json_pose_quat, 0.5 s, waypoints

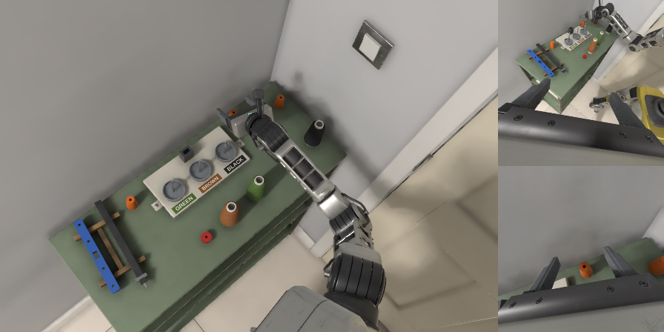R 417 -653 75, 63 -56 -55, -66 -75 0, 82. L 409 73 278, -5 -79 -62, -100 3 4, 110. Camera 270 7 1179, 4 -41 -91, -94 -31 10
{"right": {"position": [0.417, -0.653, 0.075], "rotation": [0.169, 0.823, -0.311, 0.445], "gripper": 0.082}, "left": {"position": [0.409, 0.073, 0.278], "rotation": [0.326, 0.633, -0.639, 0.292], "gripper": 0.110}}

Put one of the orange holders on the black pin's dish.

{"right": {"position": [0.417, -0.653, 0.037], "gripper": 0.045}, "left": {"rotation": [0.326, 0.634, -0.638, 0.292]}}
